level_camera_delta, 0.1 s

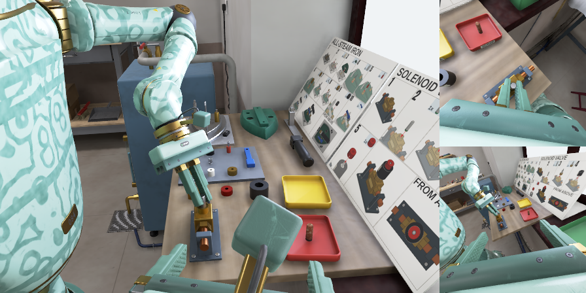R 10 228 218, 16 36 92, 98 4 -19, 110. L -54 376 539, 36 83 -42, -75 -1 -66, 11. Camera 465, -2 45 90, 100 5 0

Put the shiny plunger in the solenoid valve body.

R500500500 L500501500500500500519
